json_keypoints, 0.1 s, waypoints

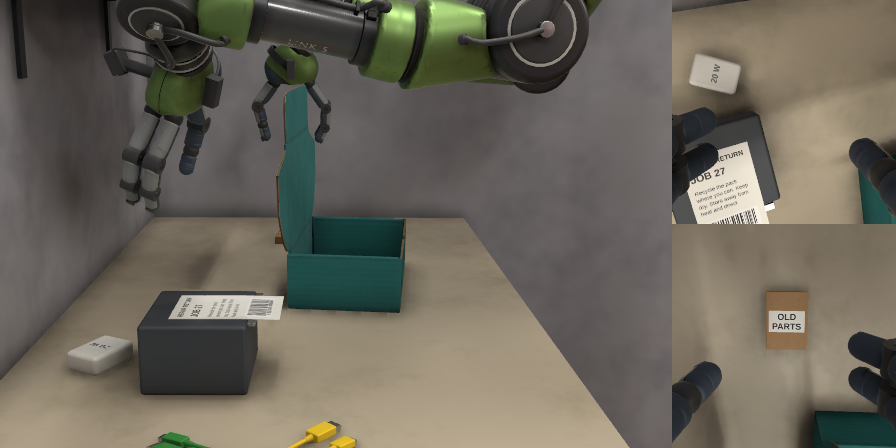R 597 -289 192, 1 -14 -99, -99 -12 0, 76, tips 0 -47 146, 12 46 146, -12 46 147. L 654 255 206, 27 -26 -93, -23 -95 20, 79, tips 0 48 146, 12 -48 147, -12 -47 147. Base. Camera 381 1118 363, 10 -97 -23, -100 -10 0
{"right": {"points": [594.9, -272.1, 311.0, 644.1, -283.0, 192.0, 549.2, -294.1, 192.2], "thumb": [0.0, -46.7, 145.9], "index": [11.5, 45.7, 146.4], "middle": [-11.5, 46.4, 146.8]}, "left": {"points": [621.6, 286.7, 317.0, 642.6, 208.2, 215.8, 665.1, 302.0, 195.7], "thumb": [0.0, 48.3, 145.6], "index": [11.5, -47.5, 146.7], "middle": [-11.5, -47.1, 146.7]}, "base": [0.0, 0.0, 0.000]}

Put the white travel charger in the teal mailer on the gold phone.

{"right": {"points": [594.5, -272.4, 310.4, 644.4, -283.0, 191.6, 548.9, -294.4, 191.5], "thumb": [0.0, -46.7, 145.8], "index": [11.5, 45.6, 147.1], "middle": [-11.5, 46.5, 146.9]}, "left": {"points": [671.3, 302.0, 303.6, 693.2, 237.4, 193.0, 719.9, 332.9, 187.2], "thumb": [0.0, 49.0, 145.5], "index": [11.5, -48.4, 146.7], "middle": [-11.5, -47.4, 146.7]}, "base": [0.6, 0.0, 0.000]}
